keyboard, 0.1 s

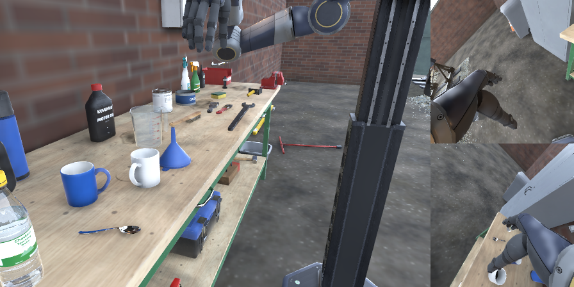R 0 23 641, 0 100 0, -33 0 -95, 96, tips 15 -12 123, 21 106 124, 4 106 125, -13 107 122, -28 104 102. L 332 83 410, 0 100 0, 32 0 95, 96, tips 15 12 123, 21 -106 124, 4 -106 125, -13 -107 122, -28 -104 102. Camera 422, 0 36 93, 100 -1 0

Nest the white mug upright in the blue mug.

-
